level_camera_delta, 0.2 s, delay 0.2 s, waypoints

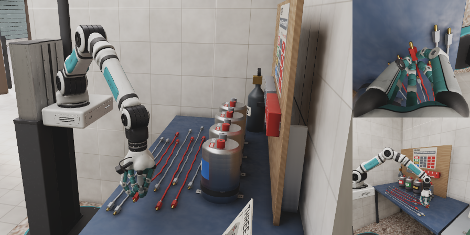R -112 560 996, 5 100 -2, -13 2 99, 11, tips 0 -10 150, 27 -6 146, 14 18 149, -3 8 151, -7 -2 151. Base. Camera 635, 0 29 96, 100 0 0

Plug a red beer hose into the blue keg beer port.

R500501500500499500489t500516492i490500497m489487492r509483491l517505492 B500500500
